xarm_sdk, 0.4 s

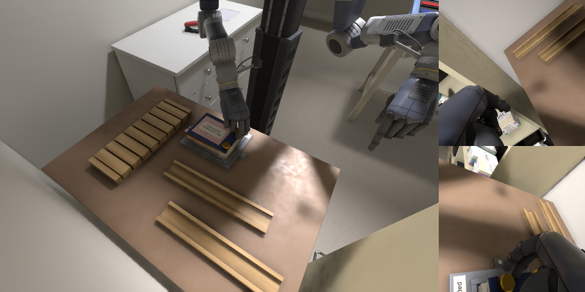R 350 145 71, 3 3 -100, 52 86 4, 28, tips 15 25 125, 24 68 125, 6 68 125, -10 41 62, -21 39 56. L 230 471 190, 0 -1 -100, -99 -11 0, 63, tips 15 7 124, 15 -99 126, 6 -44 74, -10 -40 66, -21 -39 59. Base. Camera 742 383 571, -48 -38 -79, -63 77 1
right.set_servo_cartesian([350.4, 144.9, 70.7, 177.6, 0.4, 149.0])
right.set_gripper_position(244)
right.move_thumb(15.0, 25.4, 124.5)
right.move_index(24.3, 67.9, 125.1)
right.move_middle(5.8, 67.9, 125.4)
right.move_ring(-9.9, 40.5, 62.3)
right.move_little(-21.4, 39.2, 56.0)
left.set_servo_cartesian([229.7, 470.8, 189.6, 180.0, -0.3, -83.9])
left.set_gripper_position(556)
left.move_thumb(15.2, 6.5, 124.4)
left.move_index(14.8, -99.1, 125.8)
left.move_middle(6.2, -43.5, 73.9)
left.move_ring(-9.5, -40.0, 65.9)
left.move_little(-21.4, -39.1, 59.3)
base.move(0.0, 0.0, 0.0)

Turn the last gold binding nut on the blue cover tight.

right.set_servo_cartesian([351.3, 145.3, 70.9, 177.6, 0.2, 194.6])
right.set_gripper_position(246)
right.move_thumb(15.2, 25.6, 124.5)
right.move_index(24.3, 68.0, 125.1)
right.move_middle(5.8, 67.6, 125.3)
right.move_ring(-9.9, 40.9, 65.3)
right.move_little(-21.5, 39.4, 59.3)
left.set_servo_cartesian([229.8, 470.3, 189.7, 180.0, -0.3, -83.9])
left.set_gripper_position(557)
left.move_thumb(15.3, 6.4, 124.4)
left.move_index(14.8, -100.1, 125.8)
left.move_middle(6.2, -43.5, 74.0)
left.move_ring(-9.6, -40.5, 65.4)
left.move_little(-21.6, -38.9, 59.1)
